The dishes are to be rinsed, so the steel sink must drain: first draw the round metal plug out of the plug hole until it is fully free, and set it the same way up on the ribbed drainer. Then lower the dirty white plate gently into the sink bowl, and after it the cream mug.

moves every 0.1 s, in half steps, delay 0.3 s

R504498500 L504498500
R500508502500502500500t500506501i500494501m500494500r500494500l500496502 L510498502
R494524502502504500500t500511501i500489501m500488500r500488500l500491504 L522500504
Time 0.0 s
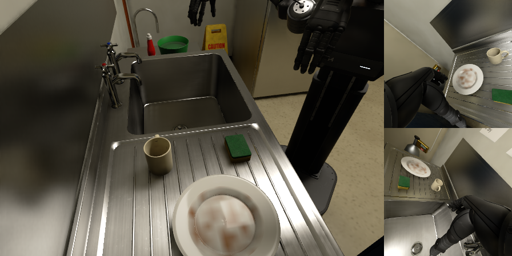C544 R512572466500600500441500419081t513490603i518589604m503590605r489590602l476588586e565550544 L560559367500600500559500581081t513510603i518411604m503410605r489410602l476412586e651518389

R484550504504508502500t500511501i500487501m500488500r500488500 L538500506
R476576506506514502500t500512500i500489500m500488500r500489500l500495503 L556498508e550484480
R468598508508518504500t500511500i500489500m500488500r500488500l501493502 L568498510e562484476
R462614508510520504500t500512500i500490500m500488500r500488500l501489502 L574498512
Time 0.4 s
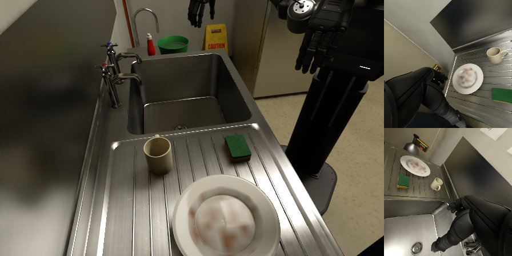C544 R511574466500600500440501420070t513498605i518580606m503581605r490581602l476581589e565551544 L562559367500600500559500581081t513510603i518411604m503410605r489410602l476412586e652518388

R460622508510520504500t500505500i500499500m500499500r500494500 L566498512
R456628510510522504500t501519497i500492499m500496499r500496500l500493500 L554498510
R456630510508522504500t500502500i500497500m500497500 L536498506
R456630510508522506500t500507499i500493499m500495499
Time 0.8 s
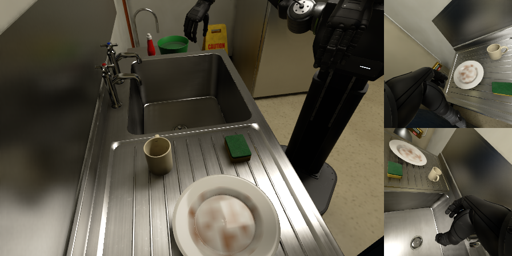C544 R506588467499600504433503426046t513510605i518568606m503568605r490568602l477573591e564550544 L571559369500600500559500581081t513510603i518411604m503410605r489410602l476412586e662515385

R456630510508522508500t500494501i500501500m500498500 L510498502
R458628510508524508500i500501500
R460630510506526506500
R464630512502528504500
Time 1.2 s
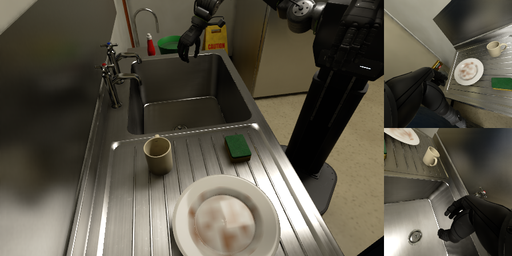C544 R497612469499599510423506436031t513519604i518561605m503563605r490564602l477566591e559551540 L577559370500600500559500581081t513510603i518411604m503410605r489410602l476412586e668513384

R470632512500530504500
R476634514498534502500
R480634516494536502500
R482636516492538500500
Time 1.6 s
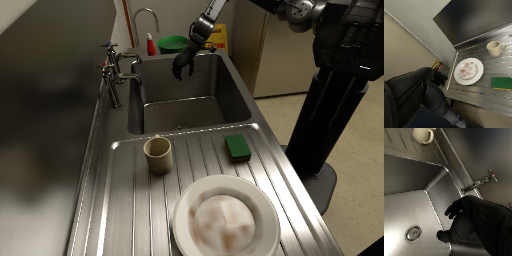C544 R490634471498599513415506448036t513515605i518563605m503563605r490564602l477566591e550558536 L578559370500600500559500581081t513510603i518411604m503410605r489410602l476412586e668513384

R484634516492540502500 L504500500
R484636516492540502500
R484636516492540502500
R484636518492538504500
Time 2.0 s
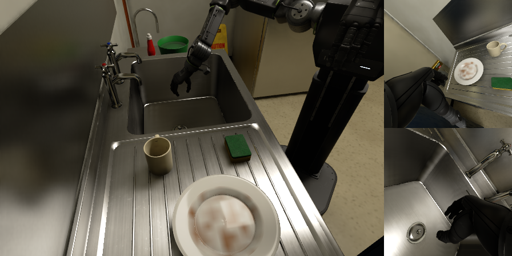C544 R486657473501599510406505466036t513515605i518563605m503563605r490564602l477566591e543569531 L578559370500600500559500581081t513510603i518411604m503410605r489410602l476412586e668513384

R484630518492538504500
R486624516492536506500
R488606514492532506500
R492582510494524506500
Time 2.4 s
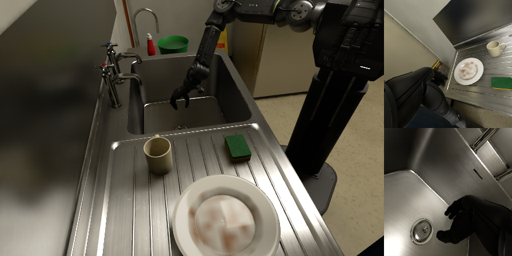C544 R483679476502600505401503488036t513515605i518563605m503563605r490564602l477566591e537582524 L578559370500600500559500581081t513510603i518411604m503410605r489410602l476412586e668513384

R496552508496516504500
R498526504
hold
R502502500
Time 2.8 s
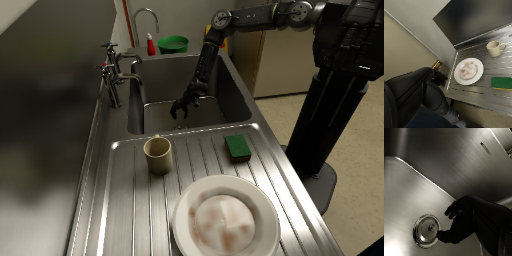C544 R481697478501600501400501504036t513515605i518563605m503563605r490564602l477566591e536595517 L578559370500600500559500581081t513510603i518411604m503410605r489410602l476412586e668513384

hold
hold
hold
hold
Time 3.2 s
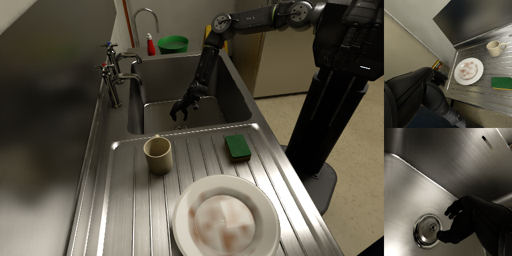C544 R481699478500600500400500507036t513515605i518563605m503563605r490564602l477566591e536598516 L578559370500600500559500581081t513510603i518411604m503410605r489410602l476412586e668513384

R502496500 L506498500
R504494500 L508496500
hold
hold
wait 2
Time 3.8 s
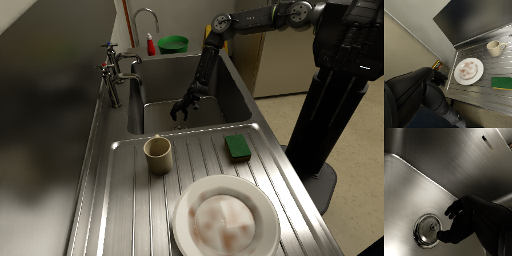C544 R481699478500600500400500507036t513515605i518563605m503563605r490564602l477566591e536598516 L578559370500600500559500581081t513510603i518411604m503410605r489410602l476412586e669513384

R498504502
R496512502
R494526502500502500500
R494538500
R496548500
R500552500
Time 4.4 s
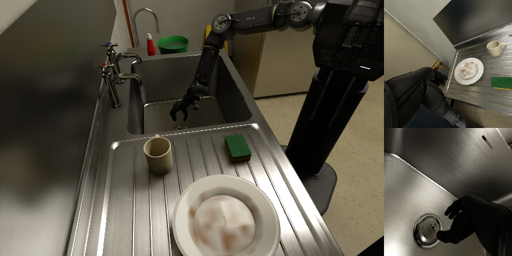C544 R480699478500600500400500507036t513515605i518563605m503563605r490564602l477566591e536599516 L578558370500600500559500581081t513510603i518411604m503410605r489410602l476412586e669513384

R502550502
R502542502e504534472
R502530500
R502518500
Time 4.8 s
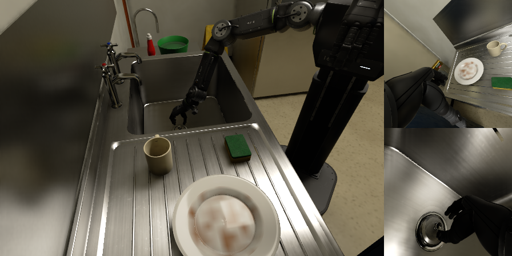C544 R479707478501600500400501508036t513515605i518563605m503563605r490564602l477566591e536605512 L578558370500600500559500581081t513510603i518411604m503410605r489410602l476412586e669513384

hold
R502502500
hold
hold
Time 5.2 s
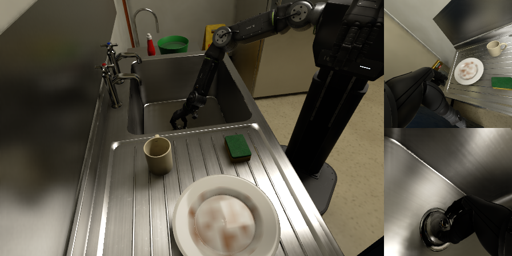C544 R479713478501600500400500508036t513515605i518563605m503563605r490564602l477566591e537610508 L578558370500600500559500581081t513510603i518411604m503410605r489410602l476412586e669513384

hold
Rt500505500i500495500m500496500r500495500l500494500
hold
Rt500505500i500495500m500496500r500495500l500494500
Rt500505500i500495500m500496500r500495500l500495500
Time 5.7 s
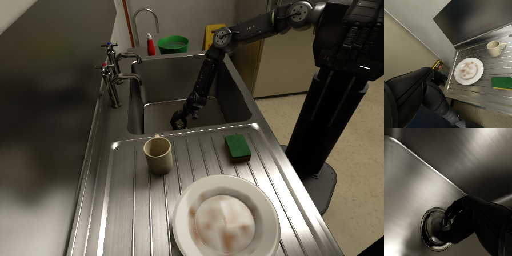C544 R479714478500600500400500508036t513515605i518563605m503563605r490564602l477566591e537610508 L578558370500600500559500581081t513510603i518411604m503410605r489410602l476412586e669513384

Rt500504500i500495500m500496500r500495500l500495500
Rt500505500i500495500m500496500r500495500l500495500
Rt499505500i500495500m500496500r500494500l500495500
Rt499500500i500495500m500496500r500494500l500495500
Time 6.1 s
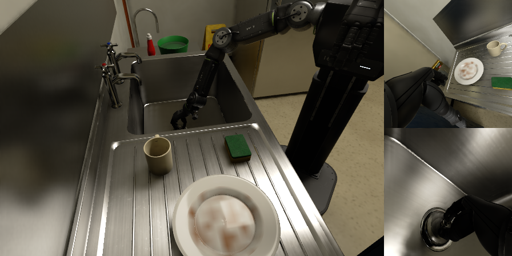C544 R479714478500600500400500508023t513521605i518556605m503558605r490557602l477558592e537610508 L578558370500600500559500581081t513510603i518411604m503410605r489410602l476412586e669513384

Ri500500499m500496501r500494500l500495500
Ri500500499m500496500r500494500l500495500
Rm500495500r500494500l500495500
Rt500503499i500501500m500498499r500497500
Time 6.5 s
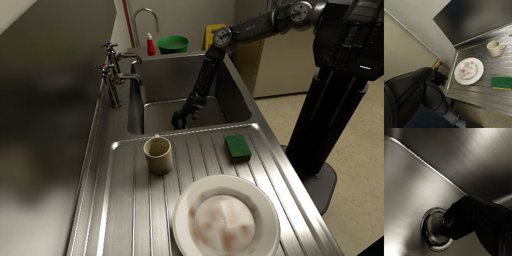C544 R479714478500600500400500508017t512523605i518552606m503553605r490550602l477551592e537610508 L578558370500600500559500581081t513510603i518411604m503410605r489410602l476412586e669513384

Rt501508498i500498500r500501500l500501500
Rt501509498
R502494500t500507499m500498499
R502486502i500496499m500497499
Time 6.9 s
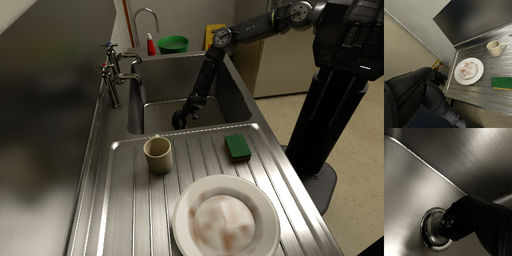C544 R479714478500600500400500508017t512522605i518553605m503550606r489544603l477546592e537610508 L578558370500600500559500581081t513510603i518411604m503410605r489410602l476412586e669513384

R502474502t500507498
R502462502t500508498m500496499
R502452500t500509498i499494499m500495499r500499500l500499500
R502448500i499494498
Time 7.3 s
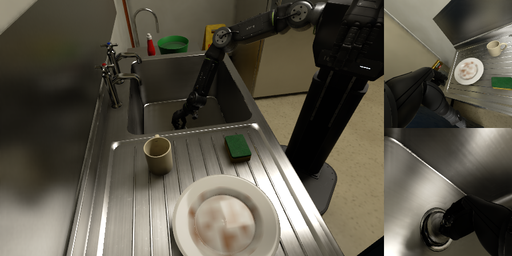C544 R479713478500600500400500508015t513524605i518553605m503551605r489546603l476548592e537610508 L578558370500600500559500581081t513510603i518411604m503410605r489410602l476412586e669513384

R502452500
R502460500t500510497m501496498
R502472500t500510497
Ri500495499
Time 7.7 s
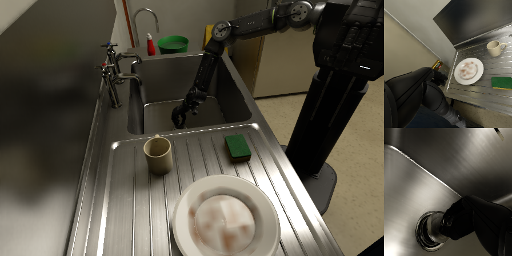C544 R479706478500600500400500508014t513524605i517552605m503550606r489545603l476547592e536605512 L578558370500600500559500581081t513510603i518411604m503410605r489410602l476412586e669513384

R502492502t500509498
hold
hold
hold
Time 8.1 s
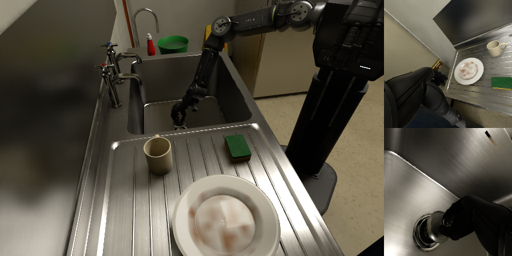C544 R479702478500600500400500508014t513525604i517553605m503550606r489545603l476547592e535601514 L578558370500600500559500581081t513510603i518411604m503410605r489410602l476412586e669513384

R504484488500494500500
R506466474500486500500
R508440452500476500500
R510420436500466500500
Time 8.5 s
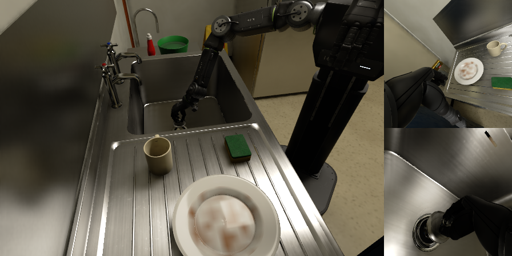C544 R479701478500600500400500508014t513525605i518553606m503550606r489545603l476547592e535601514 L578558370500600500559500581081t513510603i518411604m503410605r489410602l476412586e669513384

R512404422500458500500
R514394414498454500500t500511497i500494498
R516388410498450500500t500512497i500493498
R516386406498450500500m500495498
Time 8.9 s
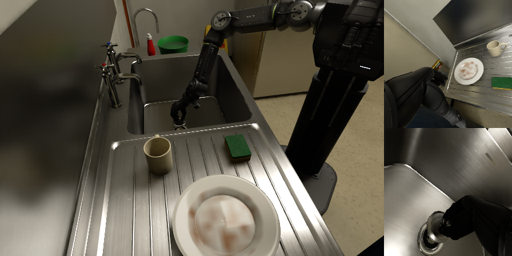C544 R480694472500600501400500497014t513525605i518553606m503550606r489545603l476547592e535596516 L578558370500600500559500581081t513510603i518411604m503410605r489410602l476412586e669513384

R516384406500448500500
R514384406500450500500
R516384406500448500500
R516384404498450500500
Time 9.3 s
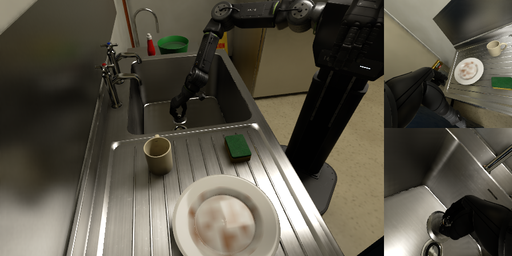C544 R482676457500600500405500470014t512525605i518552605m503550606r489545603l476547592e535589518 L578558370500600500559500581081t513510603i518411604m503410605r489410602l476412586e669513384

R516386404498450500500
R518388404498450500500
R522398400500450500500
R528408396500450500500t501510497
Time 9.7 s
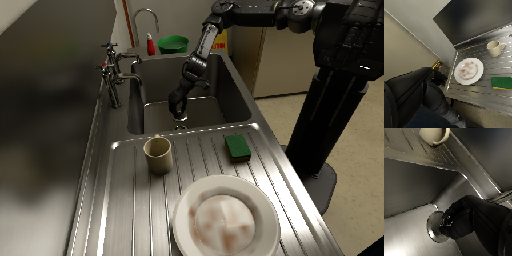C544 R484655440500600501419500441013t512525605i518552606m503550606r489545603l476547592e534585518 L578558370500600500559500581081t513510603i518411604m503410605r489410602l476412586e669513384

R536428386500452500500t501509498i499494498m501496499e474514426
R544446380498454500500t501508498e474520412
R552460374498454500500e476518402
R556470372498456500500m500496498
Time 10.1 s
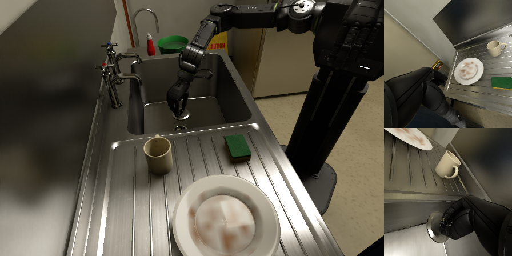C544 R487639423500600501439500421013t512525605i518552606m503550606r489545603l476547592e531587512 L578558370500600500559500581081t513510603i518411604m503410605r489410602l476412586e669513384

R556480376500458500500
R552490388500462500500
R542510412500470502500t501510497
R530528438498480502500t501512497i499494498
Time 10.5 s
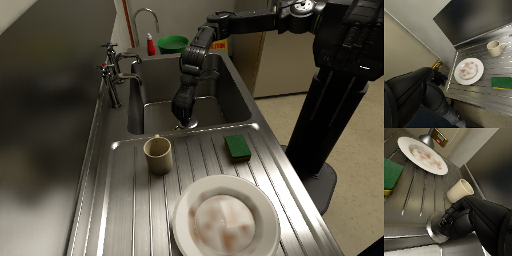C544 R494633405500600500459500409014t512524605i518552605m504550606r489545603l476547592e527590497 L578558370500600500559500581081t513510603i518411604m503410605r489410602l476412586e669513384

R518544466t501513496i499493497
R510552484498494500500
R506550496t501508498i500494498
R504540498
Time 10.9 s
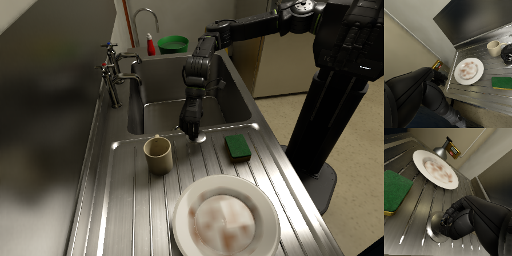C544 R501634388500600501477501403014t512525605i518552605m503550606r489545603l476547592e527593483 L578559370500600500559500581081t513510603i518411604m503410605r489410602l476412586e669513384

R504528500t500508498
R504516500
R504508502
hold
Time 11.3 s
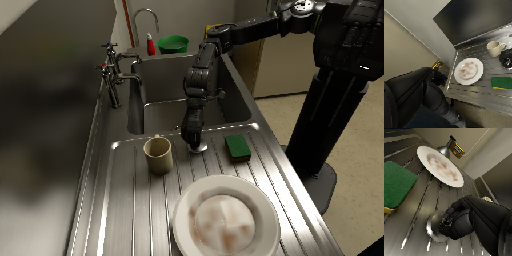C544 R502643386500600500479500402014t513525605i518553605m503550606r489545603l476547592e527597480 L578558370500600500559500581081t513510603i518411604m503410605r489410602l476412586e669513384

hold
Rt501510497
Rt501511497i499493498
R502498500t501509498
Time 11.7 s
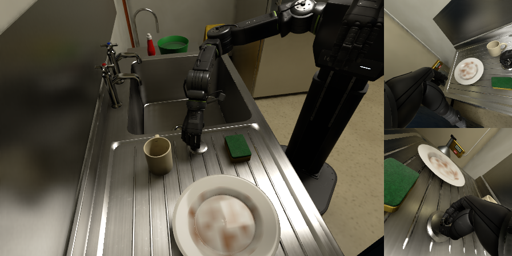C544 R502644386500600500479500402014t512525605i518553605m503550606r489545603l476547592e528598480 L578558370500600500559500581081t513510603i518411604m503410605r489410602l476412586e669513384

Rt500503500i500497500m500500499
R502494500t500498500i500501500m500502500
R504492500t500498500i500502500m500503501r500501500l500501500
Rt500497500i500503500m500503501r500502500l500502500
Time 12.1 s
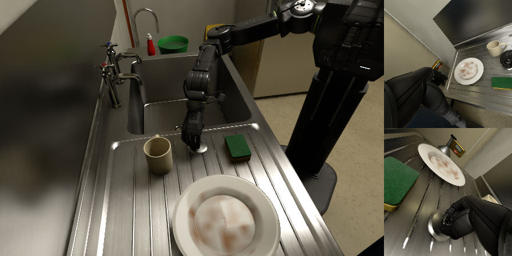C544 R502645386500600500479500402010t512527604i518552605m503547605r489545603l476547592e528598480 L578559370500600500559500581081t513510603i518411604m503410605r489410602l476412586e669513384

R504488500t500497500i500503500m500503500r500503500l500503500
R502480500t500496500i500503500m500503500r500504500l500504500
R504466500500498502500t500494500i500507500m500510500r500510500l500509500
R506452496500496504500i500505500l500509500
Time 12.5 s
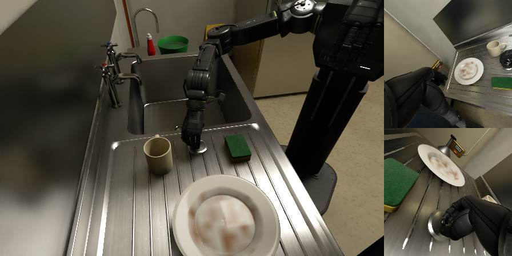C544 R502644386500600500479500402015t512525604i518554605m503550605r489546603l476548592e528598480 L578558370500600500559500581081t513510603i518411604m503410605r489410602l476412586e669513384

R512446488502486510500t501497500m500506500r500509500l500509500
R522450474502474518500r500506500l501506500
R532460460504460528500
R540472448504446536500
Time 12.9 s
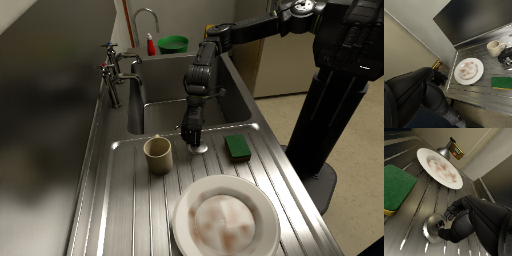C544 R502639386499600500481499402029t512518604i518561605m503560605r489556603l476558592e527596480 L578558370500600500559500581081t513510603i518411604m503410605r489410602l476412586e669513384

R546478442504438542500e504492448
R548484438504434544500e506490446
R548486438504434546500
R550488438502432548500
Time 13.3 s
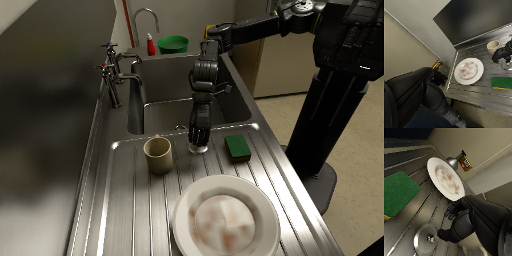C544 R506633379483599500504500400030t513518604i518561605m503561605r489561603l477562592e527594476 L578558370500600500559500581081t513510603i518411604m503410605r489410602l476412586e669513384

R550490440504432548500
R548490444504432548500
R546494452508434548500
R544500464512436548500
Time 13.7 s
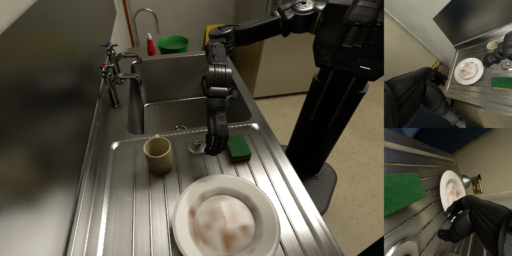C544 R513630368459591491541509409030t513518604i518561605m503561605r489561603l477562592e528593467 L578558370500600500559500581081t513510603i518411604m503410605r489410602l476412586e669513384

R540504474516436550500
R538506484520438550500
R538510490524438548500
R536510492526438546500
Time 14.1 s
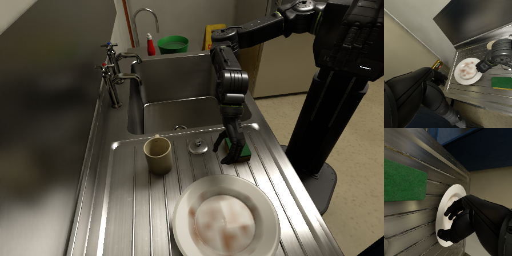C544 R519630361444580478564525428030t513518604i518561605m503561605r489561603l477562592e530592459 L578558370500600500559500581081t513510603i518411604m503410605r489410602l476412586e669513384

R536510494528436544500e510478468
R534510494528434542500
R534508494530434540500
R532510494530432538500
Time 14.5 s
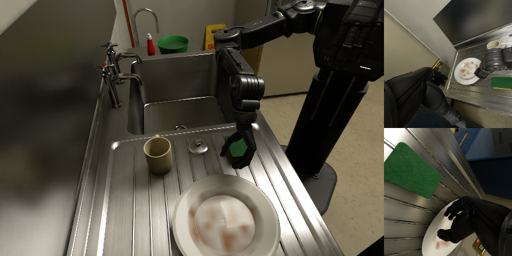C544 R525631357433564462574556463030t513518604i518561605m503561605r489561603l477562592e532590454 L578558370500600500559500581081t513510603i518411604m503410605r489410602l476412586e669513384

R532510494530432536500
R530508494530432534500
R530508494530432530500e516472466
R528508496528436528500e514464470
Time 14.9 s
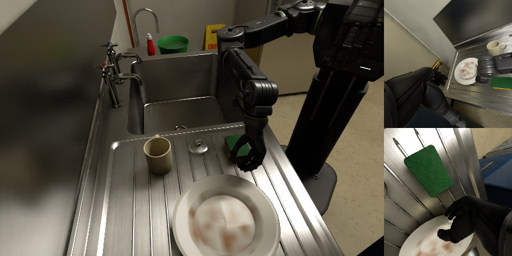C544 R530633356437557447566575502030t513518604i518561605m503561605r489561603l477562592e533587449 L578558370500600500559500581081t513510603i518411604m503410605r489410602l476412586e669513384

R524504496524444522500e514458470
R518504496520456518500e514468474 L502500502
R514500498514470512500e510476480
R508500500508484506500e508490488
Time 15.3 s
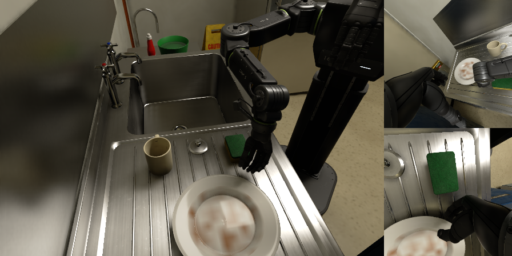C544 R535634354450557434544582537030t513518604i518561605m503561605r489561603l477563592e535583445 L578559370500600500559500581081t513510603i518411604m503410605r489410602l476412586e669512384

hold
hold
hold
R502504498
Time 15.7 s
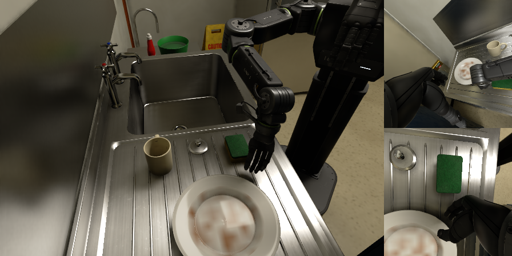C544 R537635353457559431532581549030t513518604i518561605m503561605r489561603l477563592e537579442 L578559370500600500559500581081t513510603i518411604m503410605r489410602l476412586e669513384

R502508496
R500518494
R498526492
R494532488
R492534486
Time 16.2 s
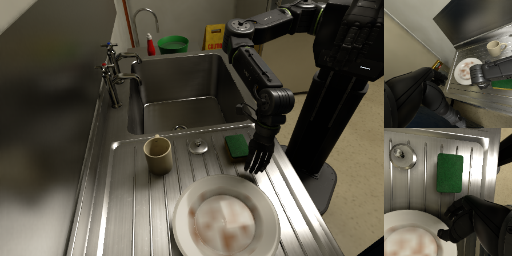C544 R537636353458559431531581550030t513518604i518561605m503561605r489561603l477563592e537579441 L578559370500600500559500581081t513510603i518411604m503410605r489410602l476412586e669513384

R490528480
R488520476
R484508472
R482504470
